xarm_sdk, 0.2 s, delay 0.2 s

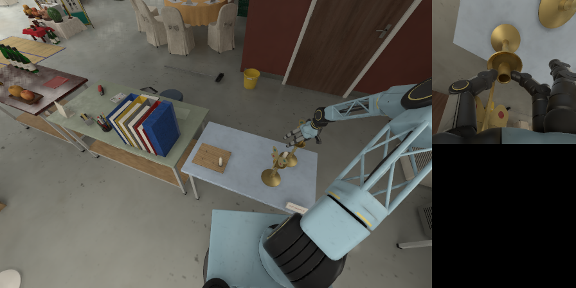R 729 -307 256, 17 2 -98, -21 98 -2, 22, tips 0 -24 175, 30 99 175, 0 22 177, -30 98 175. Base. Camera 13 208 1134, 59 4 -81, 7 -100 0
arm.set_servo_cartesian([728.5, -307.2, 255.8, -178.8, 9.9, -167.8])
arm.set_gripper_position(123)
arm.move_thumb(0.0, -23.7, 174.6)
arm.move_index(30.3, 98.7, 174.6)
arm.move_middle(0.0, 21.6, 176.6)
arm.move_ring(-30.3, 98.2, 174.8)
base.move(0.0, 0.0, 0.0)

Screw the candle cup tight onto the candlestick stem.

arm.set_servo_cartesian([728.9, -306.8, 256.3, -185.1, 8.3, -205.5])
arm.set_gripper_position(41)
arm.move_thumb(0.0, -19.1, 173.5)
arm.move_index(30.3, 97.3, 174.4)
arm.move_middle(0.0, 14.0, 175.1)
arm.move_ring(-30.3, 97.6, 175.3)
